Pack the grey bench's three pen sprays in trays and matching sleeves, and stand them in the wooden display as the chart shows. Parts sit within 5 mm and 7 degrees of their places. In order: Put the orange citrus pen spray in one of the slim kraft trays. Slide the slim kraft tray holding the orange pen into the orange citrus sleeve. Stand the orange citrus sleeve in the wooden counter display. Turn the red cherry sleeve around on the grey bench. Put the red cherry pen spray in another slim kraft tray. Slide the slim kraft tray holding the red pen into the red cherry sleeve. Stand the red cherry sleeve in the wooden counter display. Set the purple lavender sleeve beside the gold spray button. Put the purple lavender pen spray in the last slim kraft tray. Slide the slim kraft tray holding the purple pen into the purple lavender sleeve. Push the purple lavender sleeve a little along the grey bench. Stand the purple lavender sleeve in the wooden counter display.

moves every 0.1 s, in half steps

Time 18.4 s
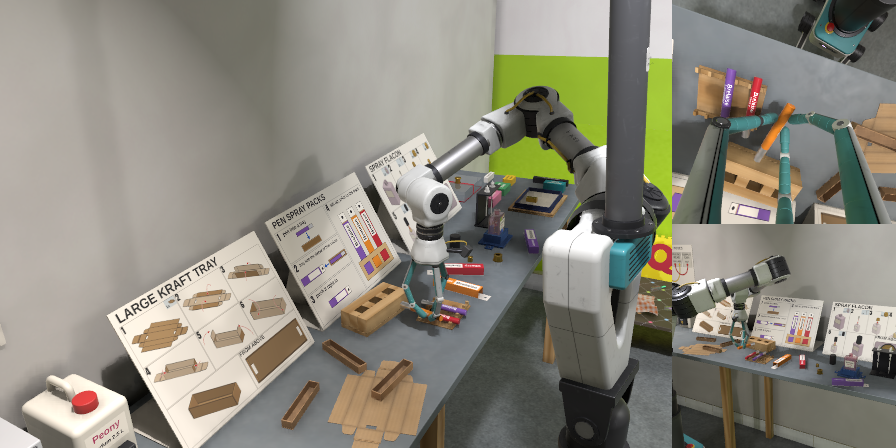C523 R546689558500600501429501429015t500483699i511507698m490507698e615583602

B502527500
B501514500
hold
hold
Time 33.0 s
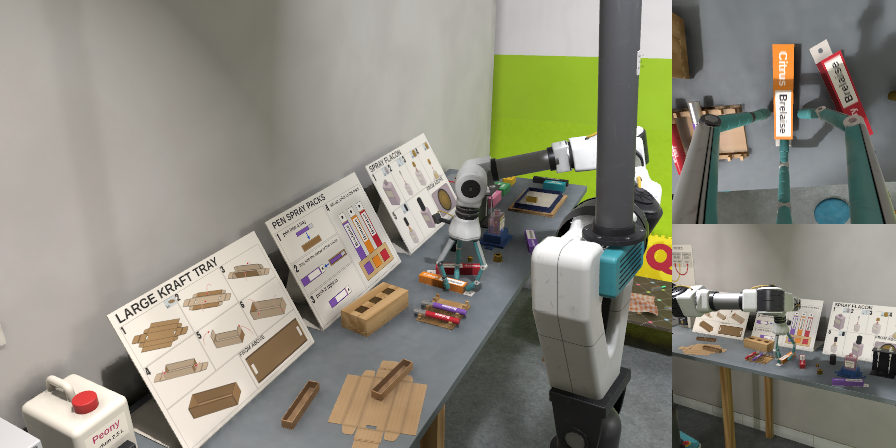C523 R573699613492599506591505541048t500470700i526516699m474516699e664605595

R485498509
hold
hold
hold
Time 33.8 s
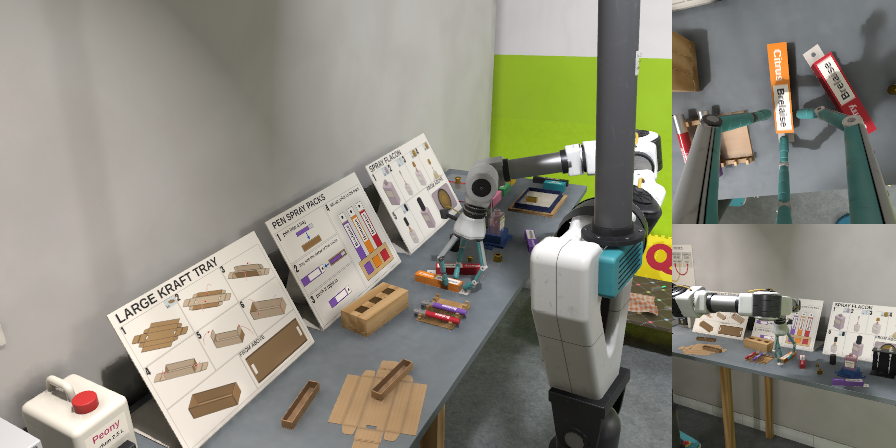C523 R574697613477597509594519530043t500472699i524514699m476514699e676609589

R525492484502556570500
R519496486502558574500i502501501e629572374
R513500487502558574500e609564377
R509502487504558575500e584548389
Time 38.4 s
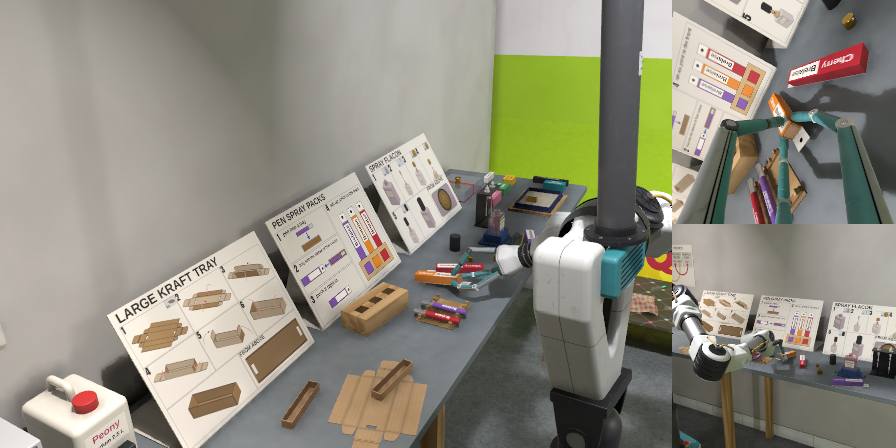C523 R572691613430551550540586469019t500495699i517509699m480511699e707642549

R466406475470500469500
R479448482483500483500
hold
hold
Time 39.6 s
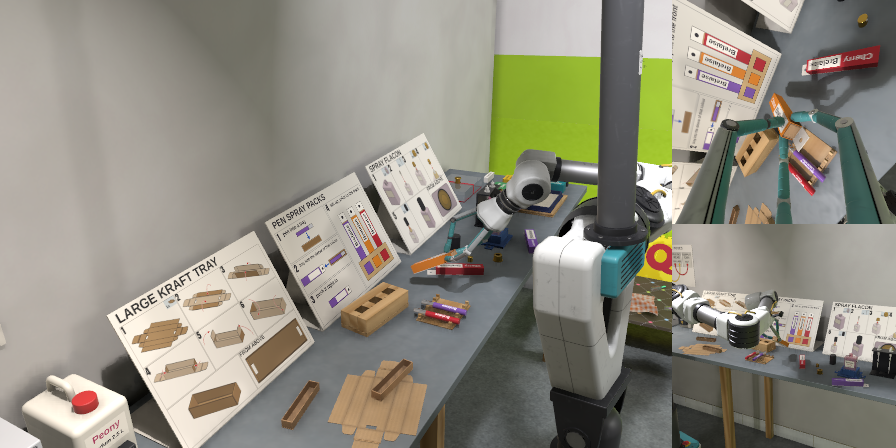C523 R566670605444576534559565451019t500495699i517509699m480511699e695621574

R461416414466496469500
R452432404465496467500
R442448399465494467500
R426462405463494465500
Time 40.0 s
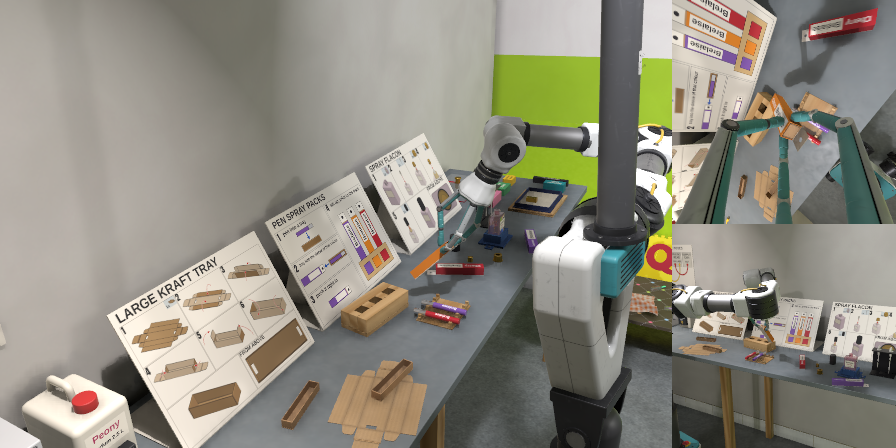C523 R559658589460590515570541442019t500494699i517509699m480511699e675602589

R410476420461494465500e341398553
R392486451461496465500e328412542
R379496482463496467500
R380500514468496473500
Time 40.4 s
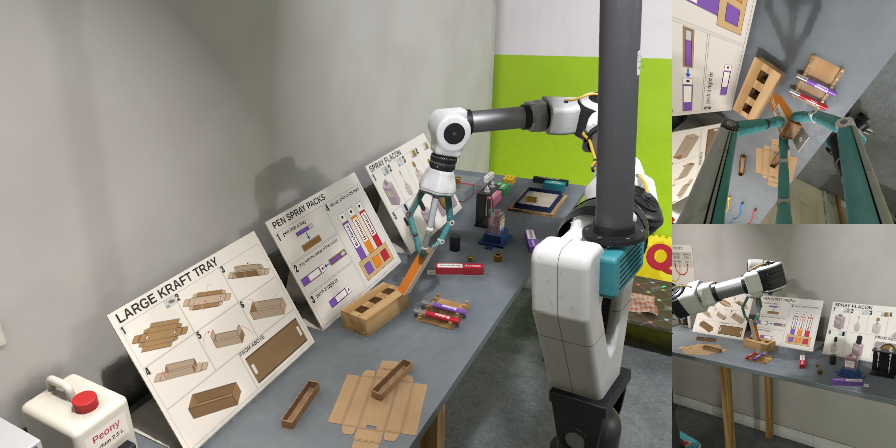C523 R543656577481598492578510438019t500494699i517509699m480511699e644585597

R391502537476496480500
R414502541483498487500
R439500533489500491500
R466500519
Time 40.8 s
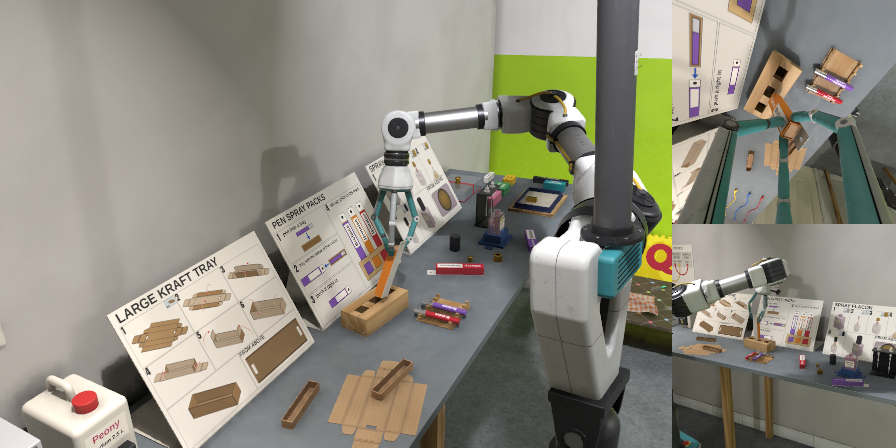C523 R528657582492597479579493439019t500494699i517509699m480511699e622584599

R485498507498500500500
hold
hold
hold
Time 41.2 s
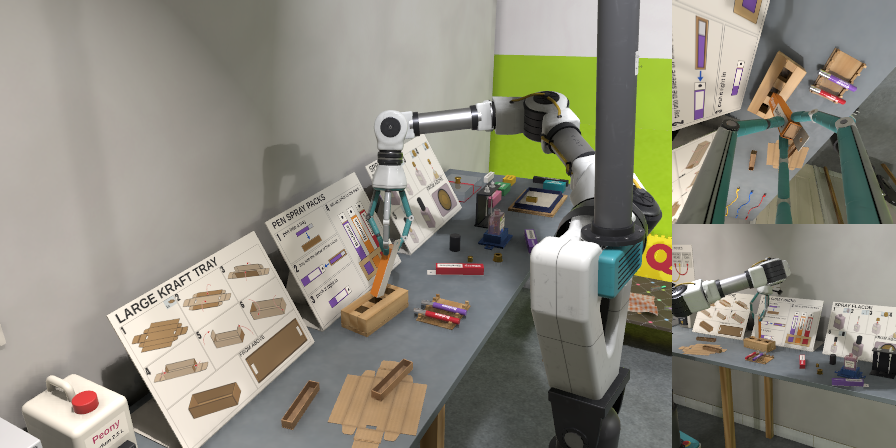C523 R525657584493597477579491439019t500494699i517509699m480511699e620584599

R494504503500502500500
R487510511498502498500
R487514511
R489514507e486502499
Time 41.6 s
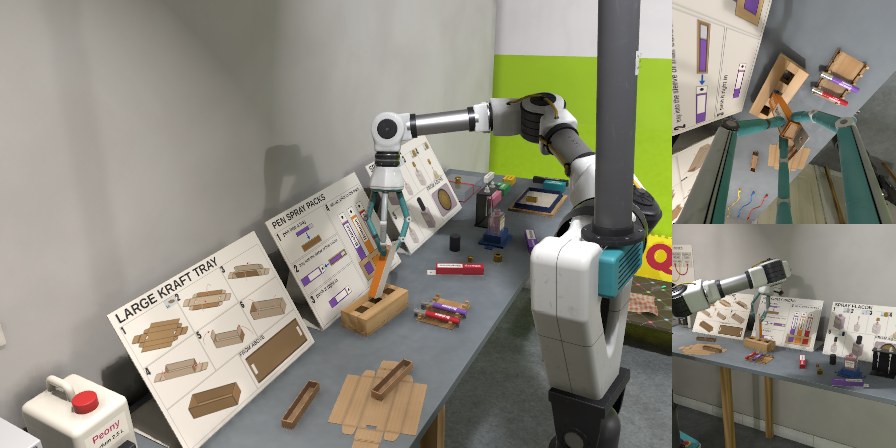C523 R523659586494597476578490439019t500494699i517509699m480511699e617585599

R498512502e496500500
R502508498e502506502
R508504497i491495497m509495497e508506503
R512506497
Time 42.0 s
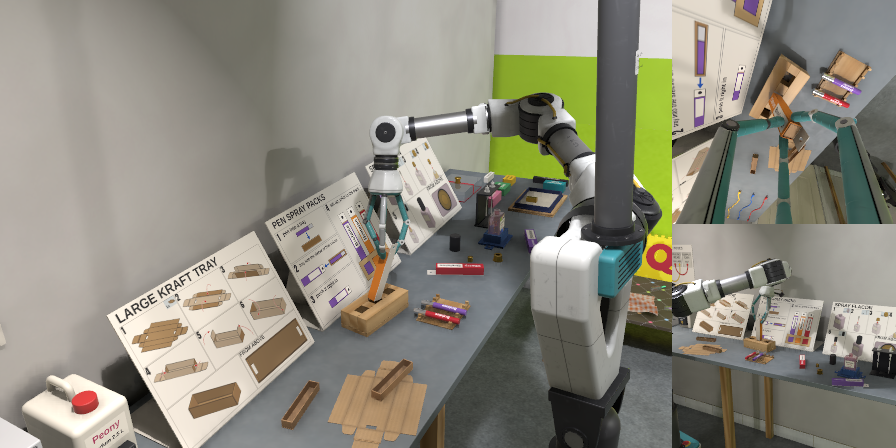C523 R524661586494597476578490439019t500494699i517509699m480511699e617585599

R508506499500500498500
R496508498501500492500
R478512496502500482500
R460518495502500472500
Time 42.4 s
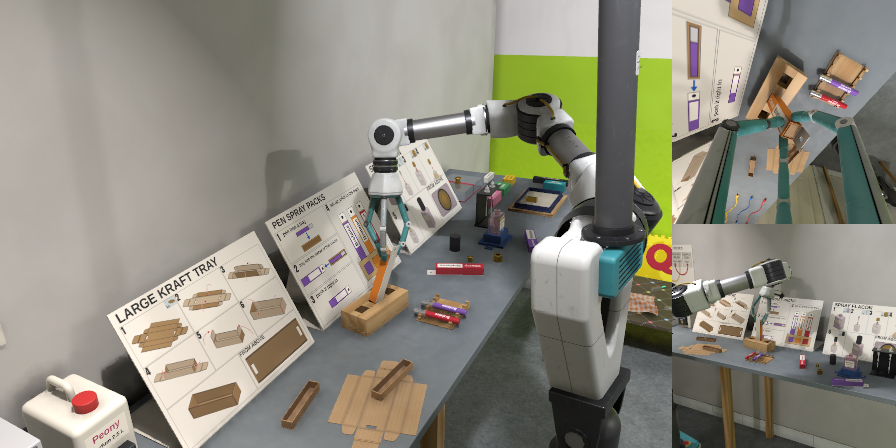C523 R524663586498597476578487439019t500494699i517509699m480511699e614585598

R451524492503500466500
R449530492503500466500
R459532491504500470500
R470528494504500478500
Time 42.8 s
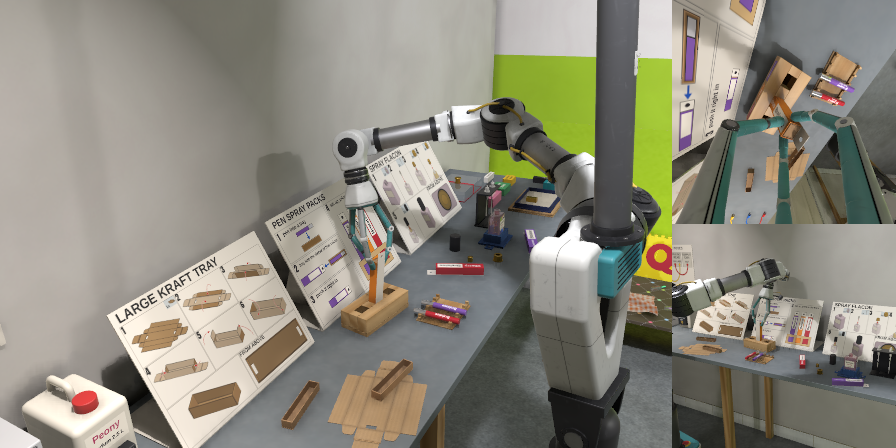C523 R517667586515596477574474438019t500494699i517509699m480510699e592586593

R484516495
hold
hold
R502498498
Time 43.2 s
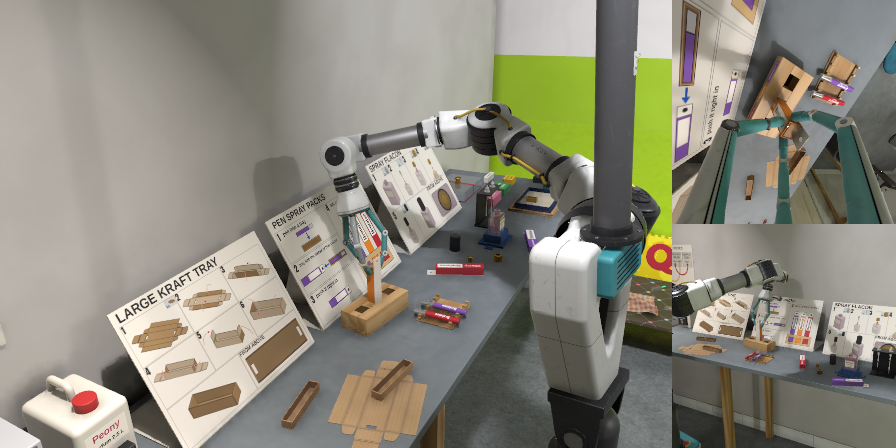C523 R515670585522595478572469438019t500494699i517509699m480510699e587588591

hold
Rt500503499i493497498m506497498
R500498496t500501500i498499500m502499500
Rt500499500i501500500m499500500
Rt500499500i501501500m499501500
Rt500498500i502501500m499501500
Rt500497500i502501500m498501500
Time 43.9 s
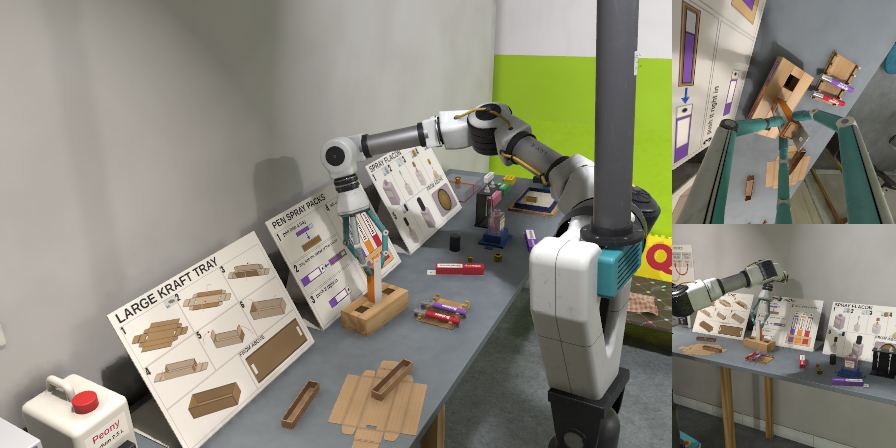C523 R515671585522595478572469438023t500493699i519510699m478512699e587588591

Rt500492500i505503500m495503500
Rt500482500i509506500m491506500
Rt500478500i513508500m487508500
Rt500483500i509506500m491506500
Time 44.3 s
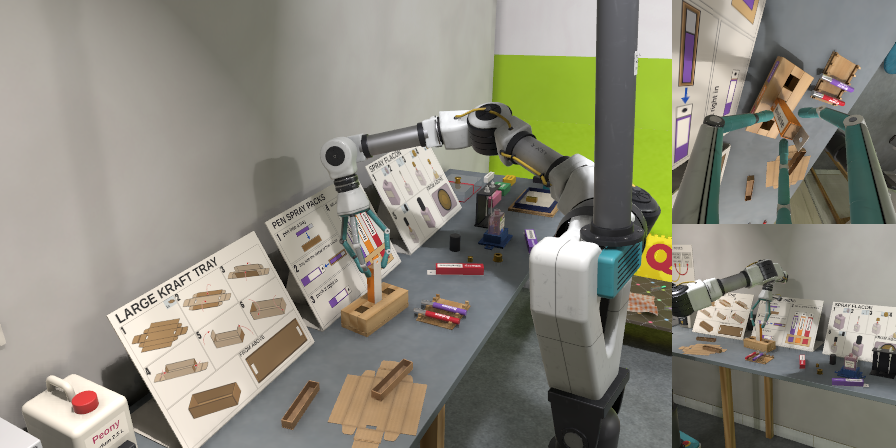C523 R515671585522595478572469438054t500471699i530517700m467518699e587588591

Ri504503500m496503500
Ri499500500m501500500
Ri497498500m503499500
Rm504498500
Rm504498500
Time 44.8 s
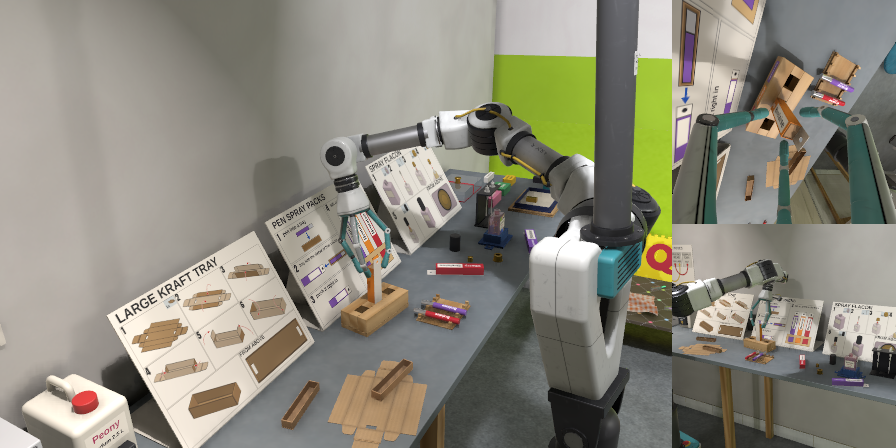C523 R515671585522595478572469438056t500467699i529517700m468519699e587588591

Rm503498500
R500494498
R498474500
R500446502
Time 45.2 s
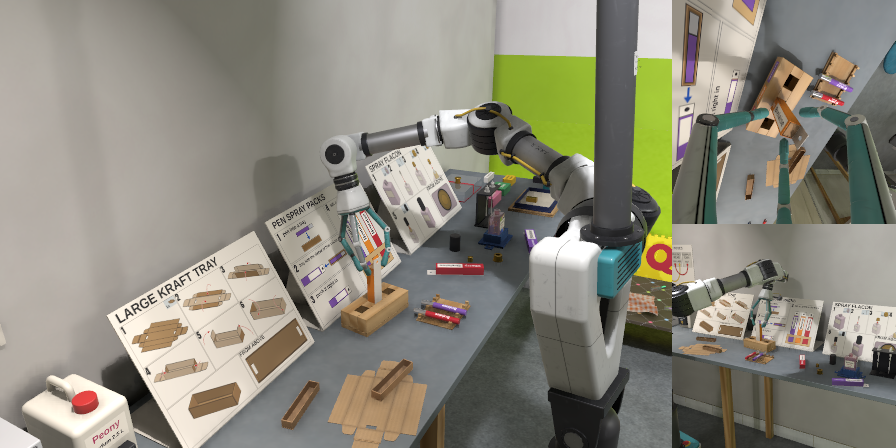C523 R515668586522595478572469438054t500467699i529517700m470517699e587587591

R508416505502504500500
R527402508502510498500
R569422516506520499500
R610456523510530499500e616468530
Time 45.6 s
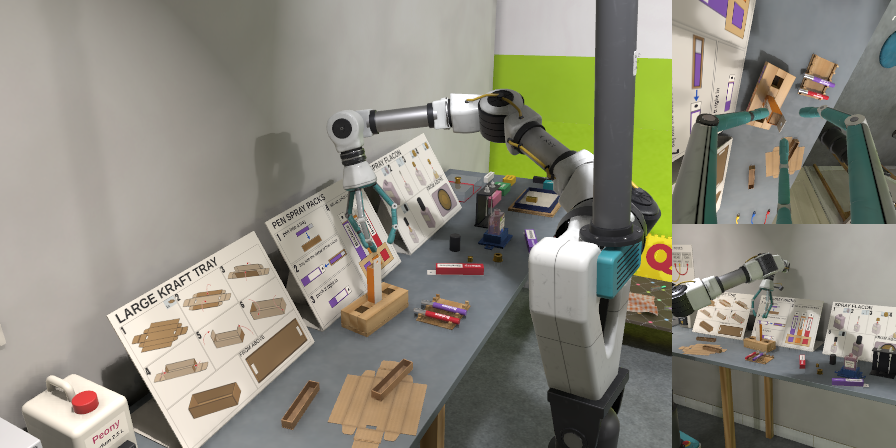C523 R521654588521596479567471432054t500467699i529516700m470517699e593581591

R636482529512538499500e648476532
R644494534512542499500e654484525
R635514543514544499500e647506520
R620534556514544501500
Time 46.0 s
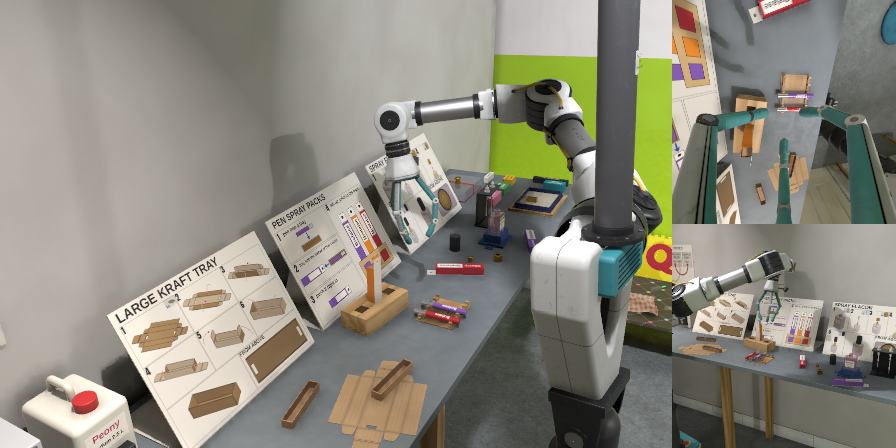C523 R546655596515597483547477415054t500467699i529516700m470517699e620577596

R601558569514542501500e613554517
R586574579514542501500
R577582585514540503500
R575586587516540505500e582568505
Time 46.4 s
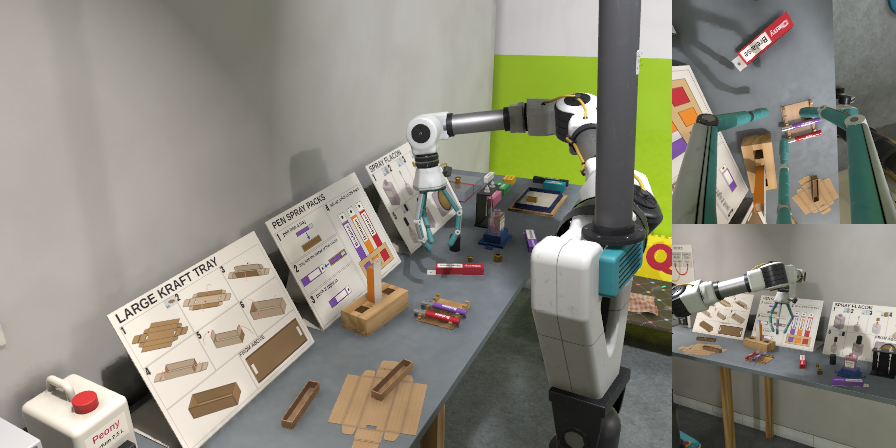C523 R560668611509599487524485404054t500467699i529516700m470517699e638586599

R575584587516540505500
R575586587516540505500
R571582584515540507500
R568580578515538507500
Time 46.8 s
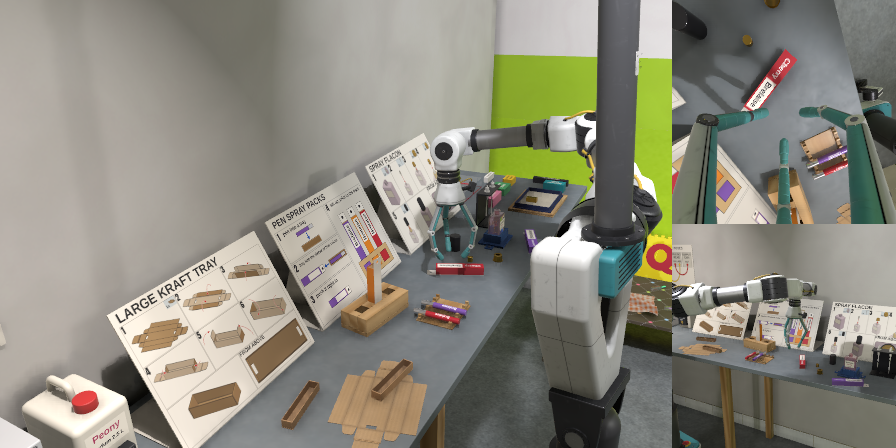C523 R573684627503600494500494400054t500467699i529516700m470517699e651596598

R557564563513530507500e547542490
R542546548510522505500e533534493
R524524526508512503500
hold
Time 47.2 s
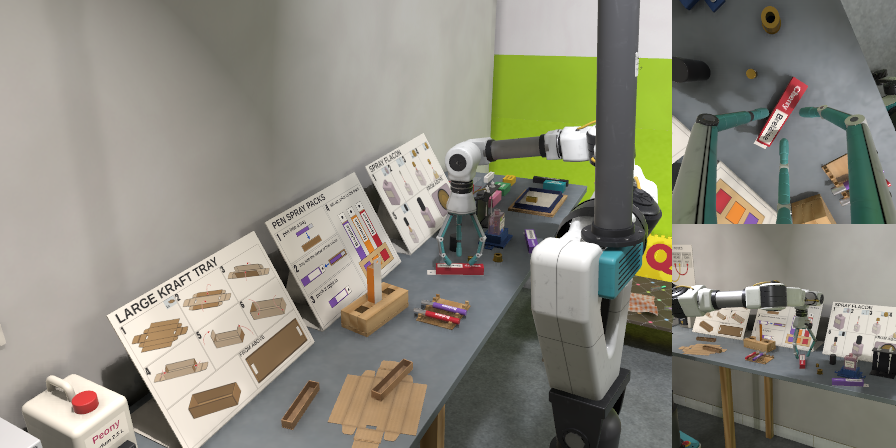C523 R580692636500600500487500401054t500467699i529516700m470517699e658602597

hold
hold
R498498496500500500500
hold
R500506496
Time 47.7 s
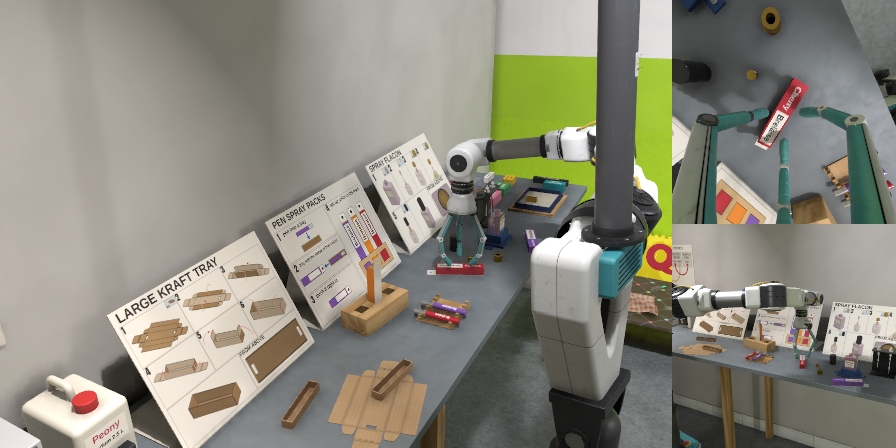C523 R580692636500600500487500401054t500467699i529516700m470517699e659603597

R500518496
R500530496
R498534498
R500528498
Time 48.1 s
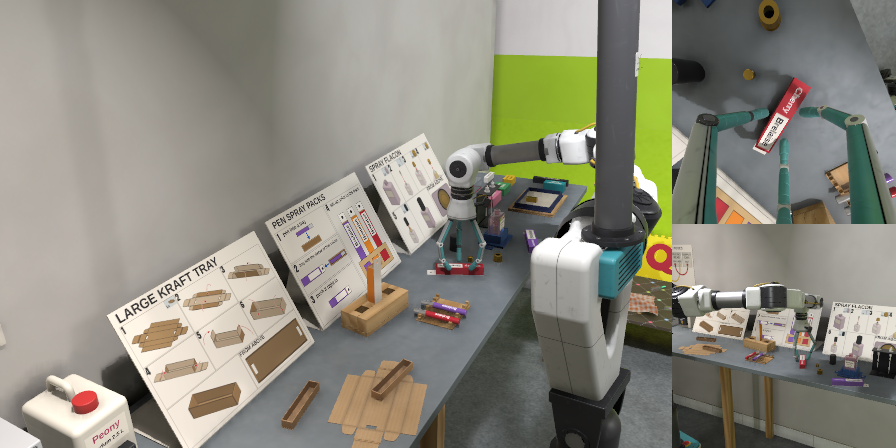C523 R580697636500600500487500401054t500467699i529516700m470517699e658604597

hold
hold
R500498496
hold
hold
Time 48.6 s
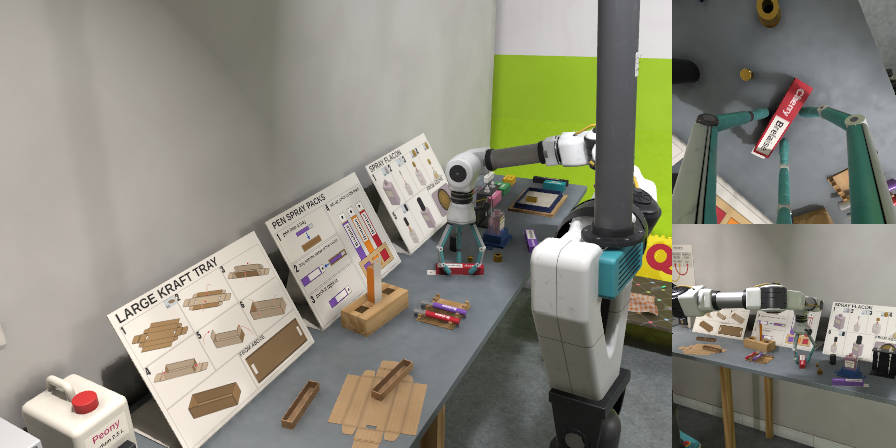C523 R580699636500600500487500401054t500467699i529516700m470517699e658604597

Rt500505500i495497500m505497500
Rt500511500i490495500m510494500
Rt500502500i499500500m501499500
Rt500504499i494497499m505497499
